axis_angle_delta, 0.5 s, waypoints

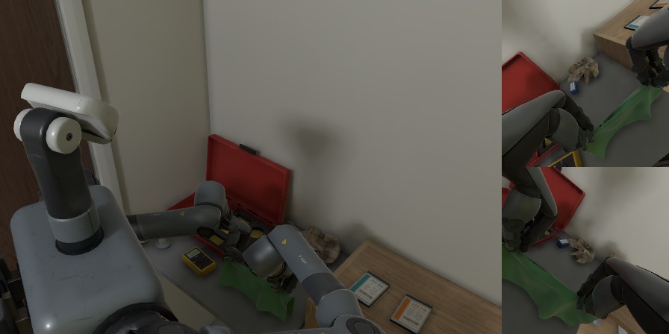R 474 124 923, -1 2 -100, 93 38 0, 0, tips 16 36 124, 24 51 125, 6 51 125, -13 47 121. L 424 271 923, -23 -12 -97, -93 -25 25, 0, tips 17 -36 124, 24 -50 125, 6 -51 125, -13 -48 121. Base. Camera 5 -552 1855, 41 71 -57, 87 -50 0

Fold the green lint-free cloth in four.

right position: 7.5 2.4 -4.7; rotation: -0.57 -0.82 -0.06 0.7; thumb: 0.1 1.0 -0.3; index: -0.1 -0.7 -0.2; middle: 0.0 -0.3 -0.1; ring: 0.0 0.0 0.0
left position: 7.4 2.4 -4.8; rotation: 0.23 -0.97 -0.03 14.4; thumb: 0.1 -1.0 -0.3; index: 0.0 0.6 -0.2; middle: 0.0 0.2 -0.1; ring: 0.0 0.0 0.0
base: 0.0 0.0 0.0
